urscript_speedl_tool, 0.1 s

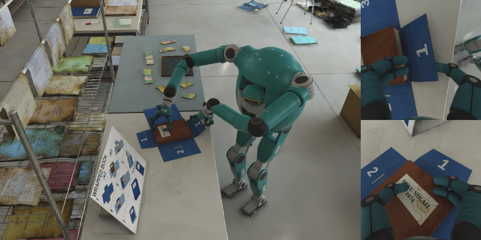R -129 1232 1380, -26 64 -72, -91 9 41, 46, tips 0 -32 130, 12 31 131, -12 31 131. L 104 1229 1424, -28 89 35, 96 26 8, 49, tips 0 35 130, 12 -31 130, -12 -31 131. Base. Camera 1277, 0 64 77, 100 1 0

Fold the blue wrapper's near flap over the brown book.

speedl(in_tool([0.000, 0.000, 0.000, 0.00, 0.00, 0.00]), a=5) # right
rq_move(158) # right
set_thumb([0.000, 0.000, 0.000]) # right
set_index([0.000, 0.000, 0.000]) # right
set_middle([0.000, 0.000, 0.000]) # right
speedl(in_tool([0.004, -0.117, -0.072, 0.25, 0.17, -0.07]), a=5) # left
rq_move(167) # left
set_thumb([0.000, -0.013, -0.001]) # left
set_index([0.000, 0.000, 0.000]) # left
set_middle([0.000, 0.000, 0.000]) # left
set_base([0.000, 0.000, 0.00])
